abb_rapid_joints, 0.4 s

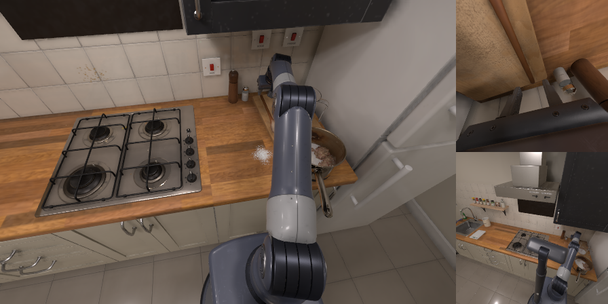R joints 16 72 24 9 57 -18, 808 -185 88, 47 0 -88, 2 100 1, 45. Torso joints 566. Base. Head -10 52. Camera 16 140 675, 61 -11 -79, -17 -99 0
MoveAbsJ [16.0,72.1,24.2,8.8,56.9,-17.6], vmax, fine, tool0;
g_MoveTo 44.9;
Set_torso [566.3];
Set_base [0.0,0.0,0.0];
Set_head [-9.9,51.9];

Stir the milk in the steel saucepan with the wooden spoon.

MoveAbsJ [16.1,72.6,24.0,8.9,56.5,-17.7], vmax, fine, tool0;
Set_base [0.0,0.2,0.0];
